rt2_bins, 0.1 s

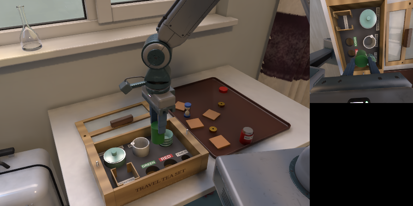R 317 340 153, 0 0 -100, 94 33 0, 39. Base. Camera -236 413 594, 83 -10 -55, -12 -99 -1

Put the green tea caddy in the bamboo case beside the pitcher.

0 114 134 128 128 128 128 188 128 128 128
